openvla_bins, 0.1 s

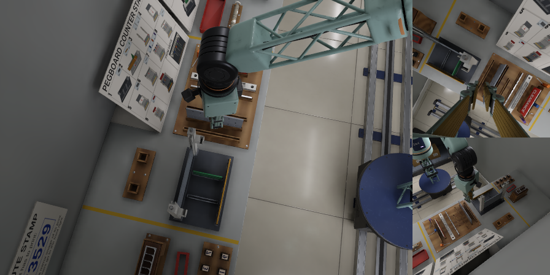R 27 -55 963, 0 32 95, -14 -94 32, 17. Camera 1096, 0 -32 -95

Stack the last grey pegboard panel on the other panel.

128 122 139 127 133 142 25
